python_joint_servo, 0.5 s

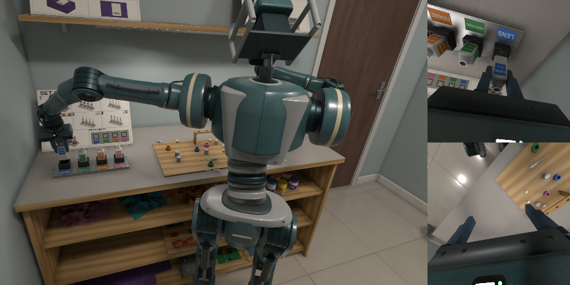R joints 92 14 -81 96 -87 100 -98, 417 3 256, 0 0 -100, 0 100 0, 110. L joints 65 119 -110 67 138 -43 -42, 86 786 104, 30 17 -94, -52 85 -1, 30. Torso joints 442. Base. Camera -767 36 663, 89 11 -44, 17 -98 8
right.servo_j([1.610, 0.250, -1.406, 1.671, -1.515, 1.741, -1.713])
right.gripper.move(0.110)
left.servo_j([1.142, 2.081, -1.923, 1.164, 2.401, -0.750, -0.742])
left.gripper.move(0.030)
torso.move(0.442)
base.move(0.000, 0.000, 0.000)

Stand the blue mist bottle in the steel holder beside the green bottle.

left.servo_j([1.159, 2.078, -1.946, 1.161, 2.405, -0.742, -0.751])
left.gripper.move(0.001)
